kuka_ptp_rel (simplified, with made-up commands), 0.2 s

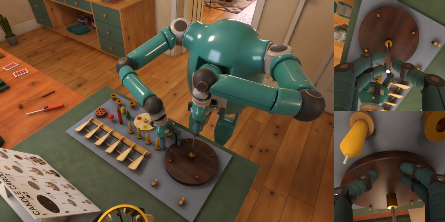R joints 75 40 -64 97 84 -72 -112, 439 -2 49, -8 36 -93, -100 0 8, 35, tips 0 -27 146, 12 25 147, -12 25 147. L joints 99 53 -66 106 -81 96 96, 436 101 222, 0 0 -100, 93 36 0, 10, tips 0 13 143, 12 -15 145, -12 -13 145. Torso joints 466. Base. Camera 946 321 850, -59 -41 -69, -58 81 0

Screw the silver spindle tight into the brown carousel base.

R: PTP_REL {A1 -0.23, A2 -0.14, A3 -0.12, A4 -0.25, A5 0.01, A6 0.12, A7 -0.19}
R: GRIP(37.1)
L: PTP_REL {A1 1.19, A2 0.47, A3 -2.08, A4 0.38, A5 0.88, A6 -1.62, A7 24.47}
L: GRIP(17.5)
L: SET_thumb({thumb_x 0.0, thumb_y 4.6, thumb_z 2.3})
L: SET_index({index_x 0.0, index_y -2.4, index_z 1.5})
L: SET_middle({middle_x 0.0, middle_y -3.7, middle_z 1.4})
SET_torso({t1 1.0})
